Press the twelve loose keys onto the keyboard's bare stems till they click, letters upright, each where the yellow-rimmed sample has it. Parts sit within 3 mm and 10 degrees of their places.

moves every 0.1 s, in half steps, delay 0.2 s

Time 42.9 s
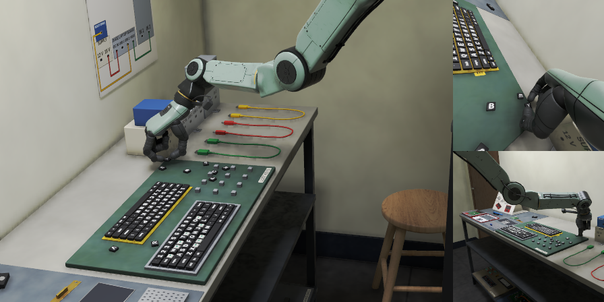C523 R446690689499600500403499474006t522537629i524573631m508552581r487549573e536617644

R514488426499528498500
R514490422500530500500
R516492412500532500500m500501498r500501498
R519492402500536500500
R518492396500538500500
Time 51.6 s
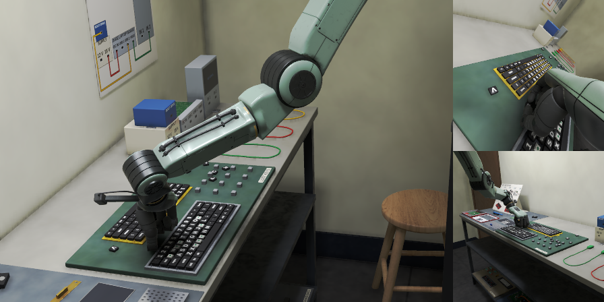C523 R448694581500600500503500600002t522540629i524570631m508552590r487548579e525604580

Rt501504498i501496497m500500496r500500497
Rt501507498i501493497r500500496
R500498500m500500496
R500494500m500500496r500500497
R500486500t500507497m500500496r500500497
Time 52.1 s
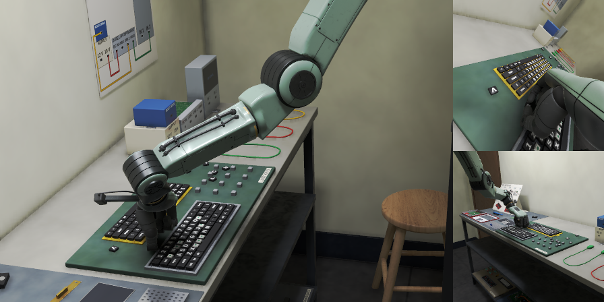C523 R448694581500600500503500600002t522539629i524569631m508552586r487548576e525604580

R500478500i501494497m500500496r500500497
R504476500500502500500m500500496r500501497
R514480498500510500500m500500496r500501497
R528484494500520500500
R542488491499532498500m500501497r500501497
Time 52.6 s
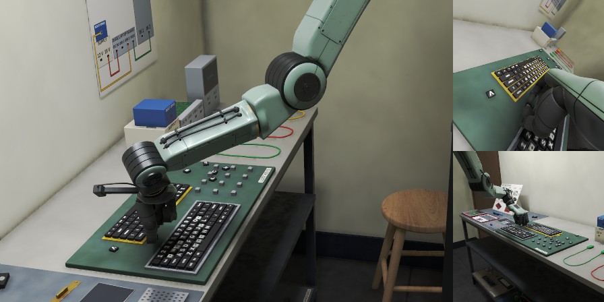C523 R449689581500600500504500600002t522539629i524568631m508552580r487549572e528605581

R550496489499538498500
R548504490500536500500
R538508492500528500500m500501499r500502499
R524510496499518498500
R511508500499510498500
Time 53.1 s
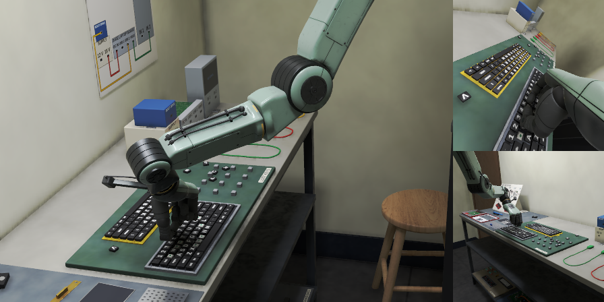C523 R460688578499600500534500594003t522539629i524568631m508553576r487550568e530607581

R502504499
hold
hold
hold
R501508502500498500500
R501516502500496500500
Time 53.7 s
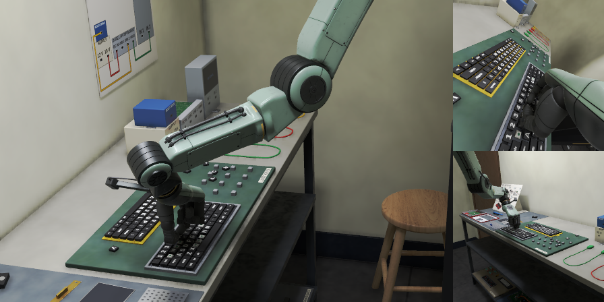C523 R462689578499600500540500592003t522539629i524568631m508554576r487552568e530607580

R501514502
R498508501t501506497i501496498
Rt500502499i500499499
R500498500t500499500i500501500
R500494500
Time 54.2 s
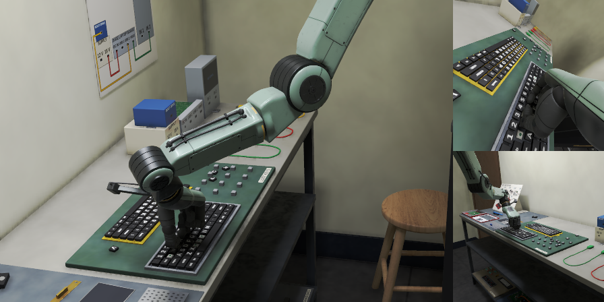C523 R462692578500600500538500592003t522539629i524568631m508554576r487552568e530607580

R499490498t500498500i500501500
R499492483t500497500i499504500m500499503r500499503
R500496470t500499500i499505500m500498508r500497507
R500504476t500501500m500498509r500497508
R500510489m500499509r500498508
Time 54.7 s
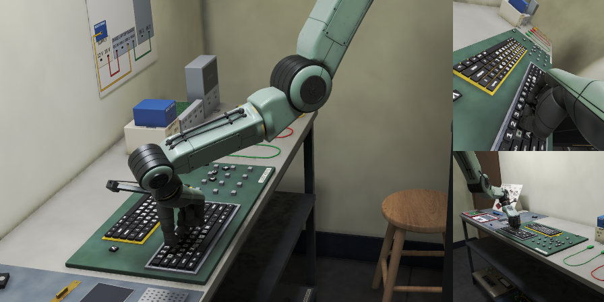C523 R462690577499600500538500592005t522537629i524570631m508554576r487552568e530607580

R499518498m500500506
R501522502m500500503r500500503
R503520501m500501502
Rr500500501
hold
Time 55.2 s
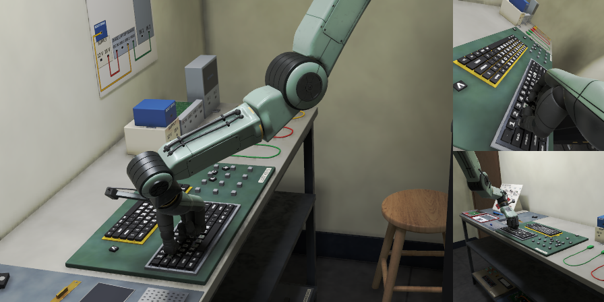C523 R462692573499600500538500592005t522538628i524574629m508552588r487548578e527604577

Rt500500501
R501514502
R501498502i500500503
R502482504499498498500t500497501i499503503
R504474520499490498500i499504502
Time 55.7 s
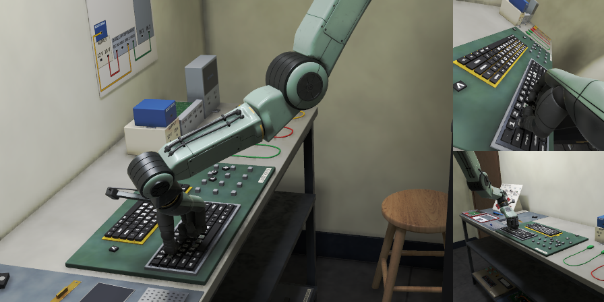C523 R462692573499600500538500592005t522539628i524574629m508553589r487548579e527604577

R509476540499482498500i499502500
R515482563500472500500i500501499
R516488578501464502500
R517490589501460502500i500500499
R517490599502452499500
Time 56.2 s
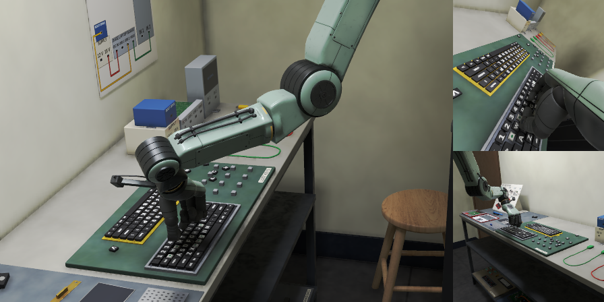C523 R464687581500600499525500597009t522536629i523577632m508553589r487548579e537611584

R520492611503446501500
R525494618501446502500
R525496618501446502500
R522498610503448503500
R520500600503454503500
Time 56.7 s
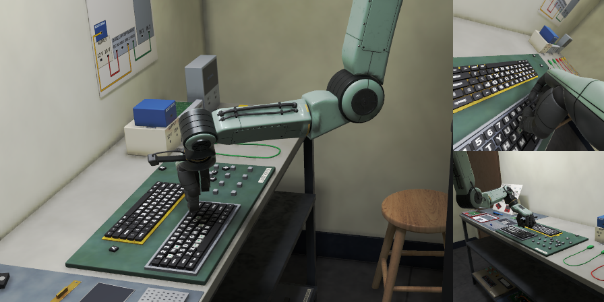C523 R469684609501600499480501598010t522536629i523577631m508553589r487548579e563621598

R518502591503458503500
R515504581503462503500
R516504576503464501500
R515504574501466502500
R513504571501468502500
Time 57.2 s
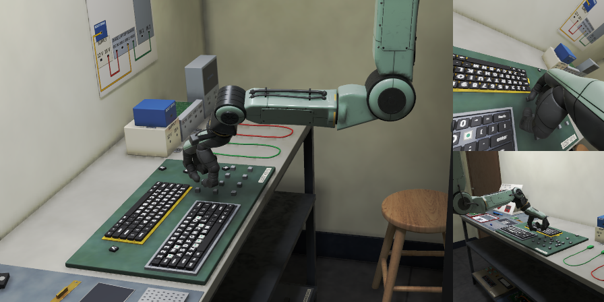C523 R474685636501600499440501580010t522536629i523577631m508553589r487548579e580622602

R512504569503470501500
R512504567503470501500
R512506567501470502500
R512508569501470502500
R512508569503468501500
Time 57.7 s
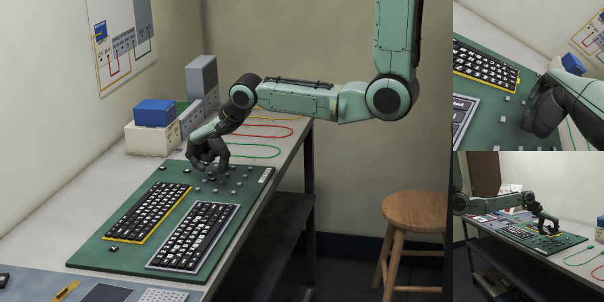C523 R477686655501600500418501558010t522536629i523577631m508553589r487548579e580622602

R511508556503474501500
R507510536500484500500
R504510518500492500500
hold
hold
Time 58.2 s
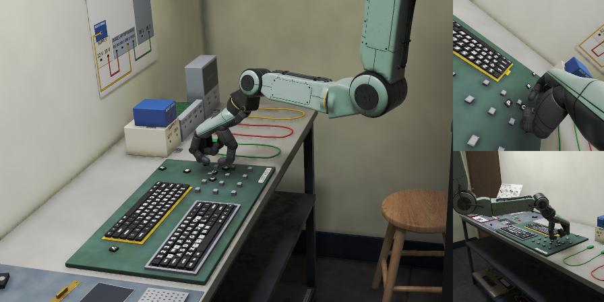C523 R480689671500600499407500536010t522536629i523577631m508553589r487548579e574622607

hold
hold
R497512497500494500500
R494524496500490500500
R495524498499492498500
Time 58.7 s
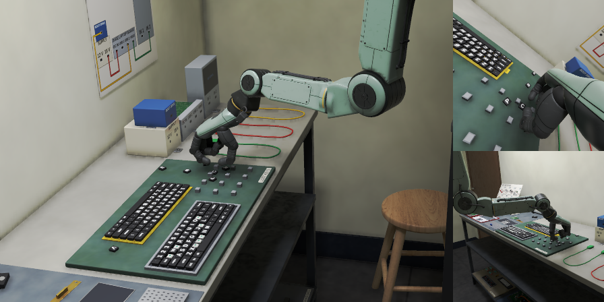C523 R480689671499600500406499535010t522536629i523577631m508553589r487548579e573622608

R497516499t500502500i500498500
R500508500t500505500i500495500
hold
Ri501495500
Ri501495500
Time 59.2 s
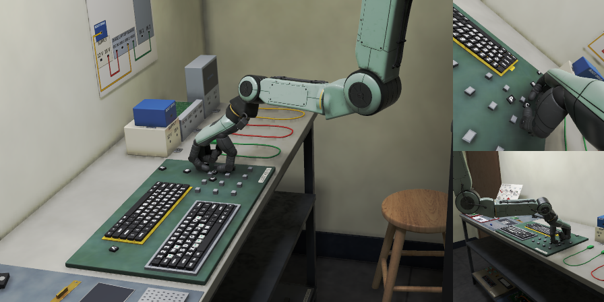C523 R479694671500600499404500530007t522538629i524575631m508553589r487548579e572622610

Ri501495500
Rt500498499i500499499
Rt501501498i500498498
Rt501504497i500497497m500500496r500500497
Rt501505498i501495498r500500496
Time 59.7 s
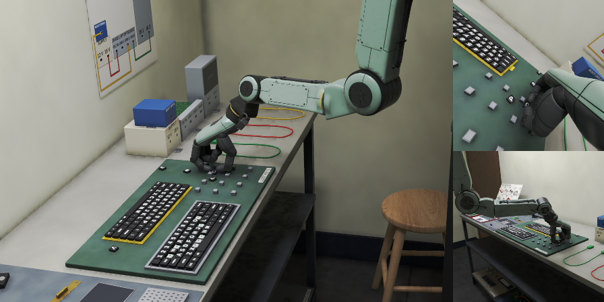C523 R479694671500600500405500530002t522540629i525569631m508553589r487548579e572622610

hold
R500494500t500506498i501494498m500500496r500500497
R500490500m500500496r500500497
R500482500t501507497i501494497r500500497
R498476496m500500496r500501497
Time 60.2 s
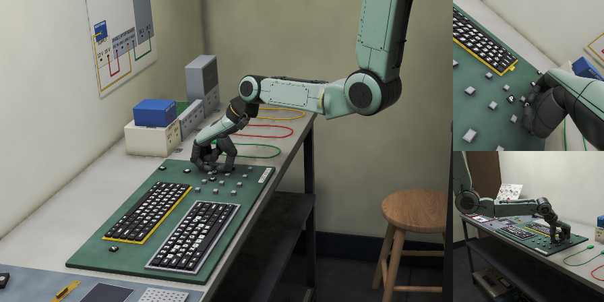C523 R479693671500600500405500530003t522539629i525569631m508553585r487548575e572622609

R498476481r500501497
R496478460
R493482424500502500500m500500497r500501497
R491484393
R489486380500502500500
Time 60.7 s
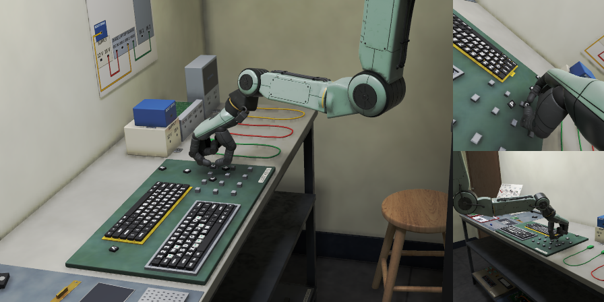C523 R479688667500600500405500530003t522539629i525569631m508553579r487549571e574622607

R489488380500502500500m500501499r500502498
R490492387
R490496391498502501500
R490500391
R490502391498502501500
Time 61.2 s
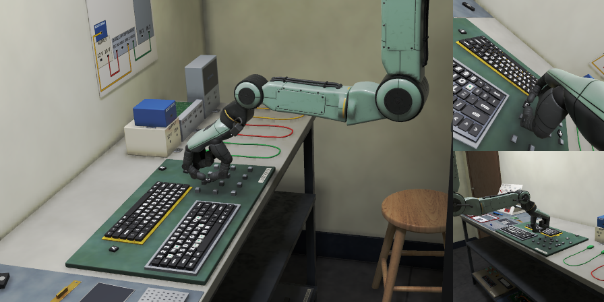C523 R476684636500600501405500532003t522539629i525569631m508554576r487552567e586622600

R490504391
R490506391
R490508391497502499500
R491510388
R489512389
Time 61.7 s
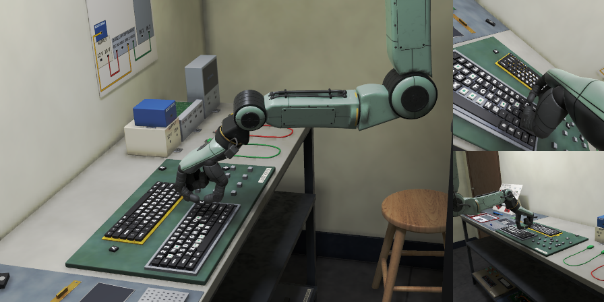C523 R473684606500600501406499534003t522539629i525569631m508554576r487552567e589622602

R489512400
R491512419496502500500
R496512450
R499510477
R499506494
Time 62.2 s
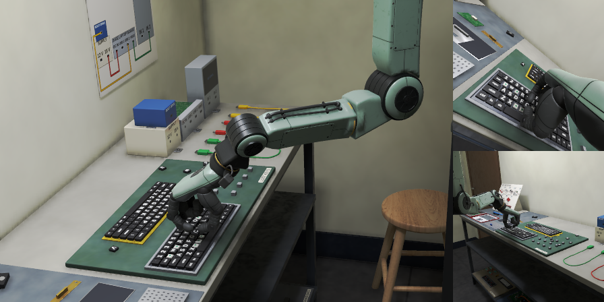C523 R471687578500600501407500536003t522539629i525569631m508554576r487552567e581622602

hold
hold
hold
R501510502500498500500
R501516502500496500500
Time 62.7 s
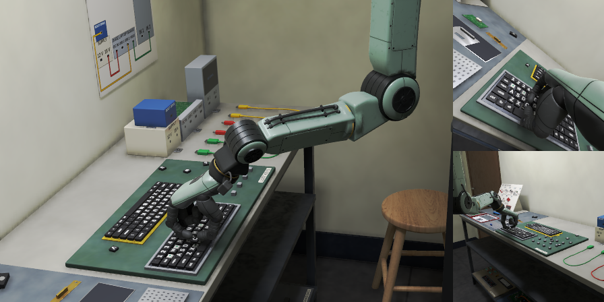C523 R471689575500600500407500536003t522539629i525569631m508554576r487552567e579622602

R501514502
R500508500t501505498i501495498
R500502500t500502499i500498499
R500498500t500499500i500501500
R500494500
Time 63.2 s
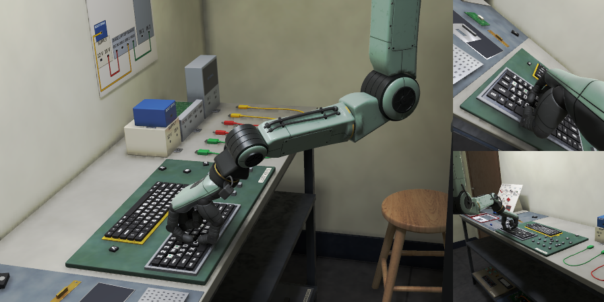C523 R471692575500600500406500534003t522539629i525569631m508554576r487552567e579622602

R502488499t500498500i500502500
R515492495t500498500i499505500m500499504r500498504
R527498493t500499500i499504500m500499508r500497507
R522504495t500501500m500498509r500497509
R508510499m500500507r500498508
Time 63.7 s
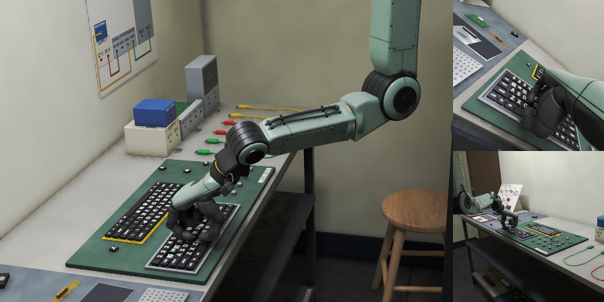C523 R472690575500600500406500534006t522538629i524571631m508554577r487552568e581622602

R500520500m500500506
R498522501m500500503r500500503
R503518501m500500503
Rr500500501
Ri499502502
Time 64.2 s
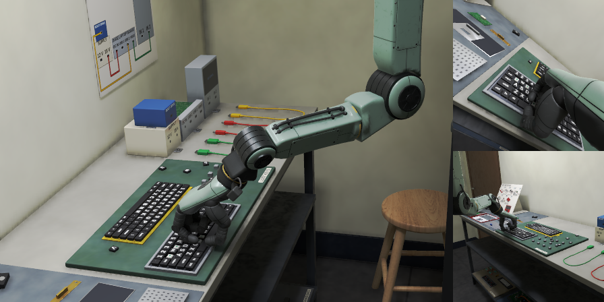C523 R474692574499600499406500534004t522539628i524572629m508552588r487548578e582622603

Ri499502503
R503512501t500499502
R503496501i499503503
R502482504501498497500t501496502i499506503
R497474519502494499500i499506502
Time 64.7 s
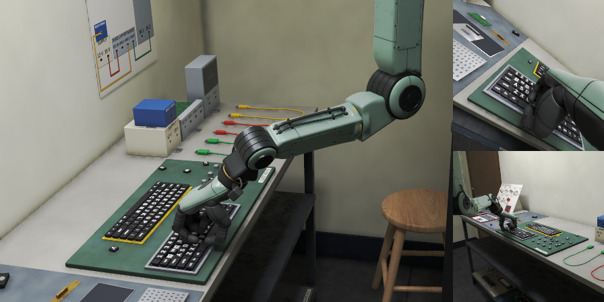C523 R475692574499600499406499534004t522539628i524573630m508552589r487548579e582622603

R493476540502488499500t500498499i500502499
R492482562500480500500i500499499
R490488576500476500500
R488490582500476500500i500499499
R487492580501476502500
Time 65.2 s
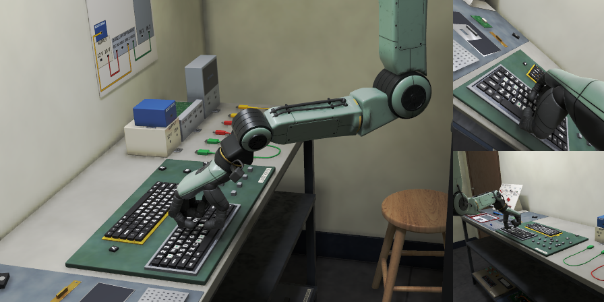C523 R473687584500600500403500523010t522536628i523577631m508552590r487548579e586622604

R489494579501474502500
R489494579502474499500
R488494582502474499500
R488496584503474501500
R487498586503474501500
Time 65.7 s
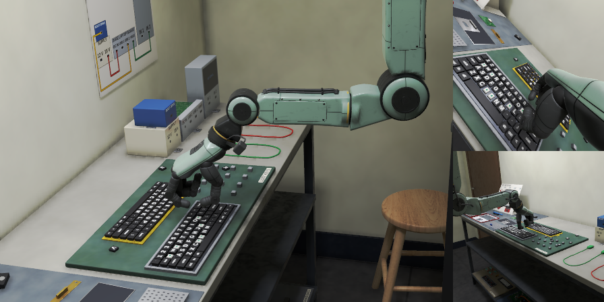C523 R470684607500600500400500499010t522536628i523577630m508552590r487548579e586622601

R487500591502472499500
R485500600500468500500
R483502607502466499500
R483506616502464499500
R483506616501464497500
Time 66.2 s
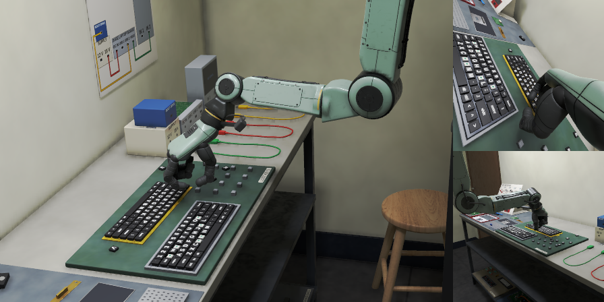C523 R466684632499600499404499471010t522536628i523577630m508552590r487548579e572622606

R485506605502466499500
R487506595502470499500
R488506584502474499500
R487506571502478499500
R490508561502480499500
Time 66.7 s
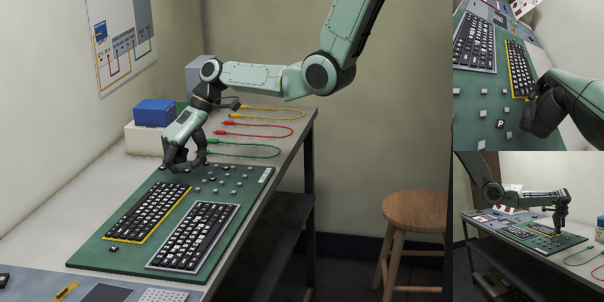C523 R462686661500600500418499442010t522536628i523577630m508552590r487548579e550615627

R491506554502482499500
R495508539500488500500
R497508523500494500500
R499506507
hold
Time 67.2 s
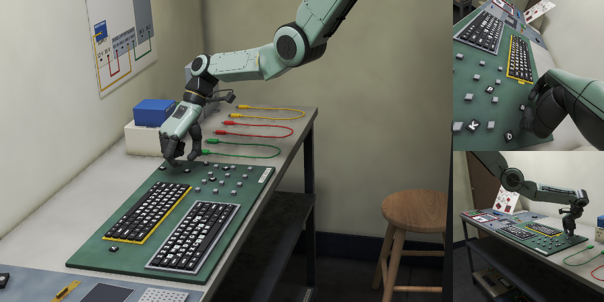C523 R459689676500600499429499430010t522536628i523577630m508552590r487548579e536602644

hold
R500500500
R502504499
R503514492
R505522487t500502500i500498500
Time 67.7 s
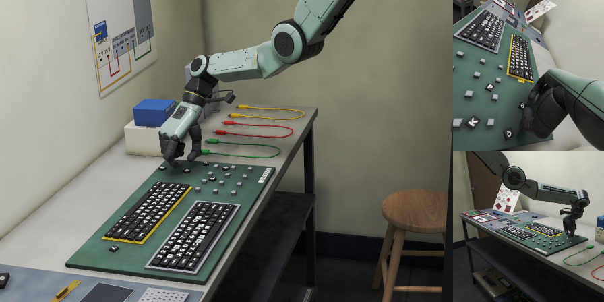C523 R459689676500600500429500429010t522536628i523577630m508552590r487548579e535601646

R502520490t500501500m500500499
R501514497t500499500i500500501m499500500
Rt500502500i500497500
R501502502t500504500i501495500m500500501
hold
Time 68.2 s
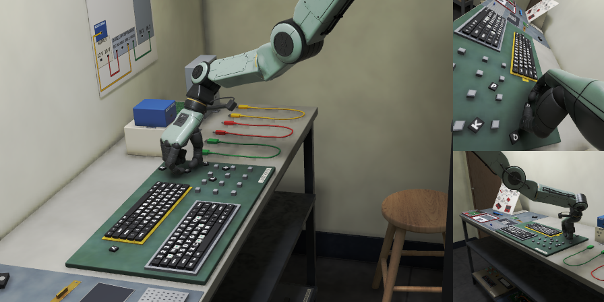C523 R460694674500600500429500430009t522536628i524576631m508552589r487548579e534601646

Ri501495500
Rt500502500i500495500
Rt500502500i500495500
Rt500500499i500498499m500500499
R500502500t501502498i501497497m500500497r500501498
Rt501505497i501495496m500499496r500500496
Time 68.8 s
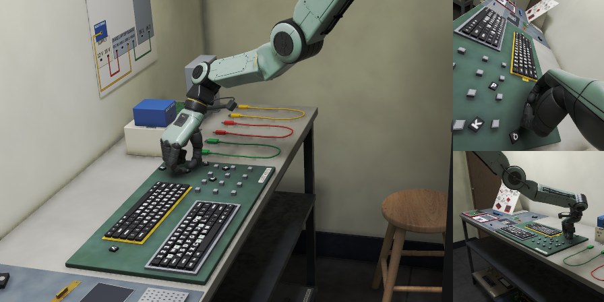C523 R460694674500600500429500430002t522540629i524570632m508552590r487548579e534601646

R500498500i501496497m500500496
R500494500t501507498i501494498m500500496r500500497
R500488500m500500496r500500497
R500480500m500500496r500500497
R499476494t500507497m500500496r500500497
